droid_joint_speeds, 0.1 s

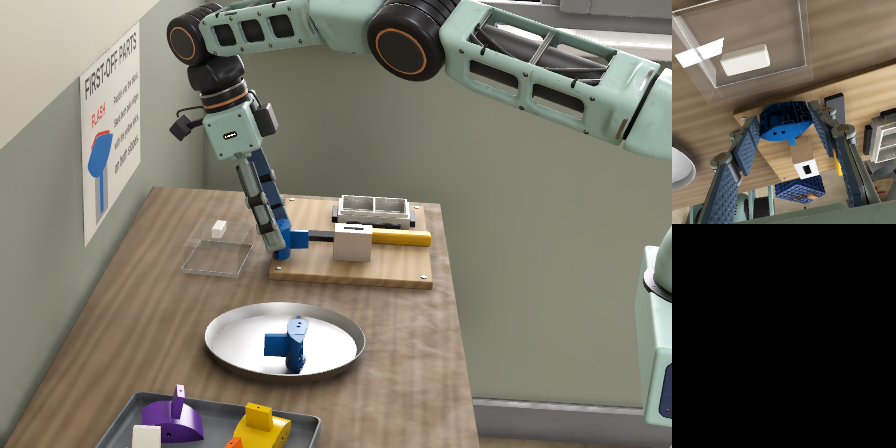R joints 11 73 -32 38 17 91 -37, 573 -270 873, -37 -7 -93, 14 -99 2, 61. Torso joints 345. Base. Camera 215 1124 1427, 18 -92 -36, -98 -21 5

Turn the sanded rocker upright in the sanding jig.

[-0.05, -0.09, -0.01, 0.21, 0.00, -0.18, -0.02, 0.62, -0.001, 0.000, 0.000, 0.00]
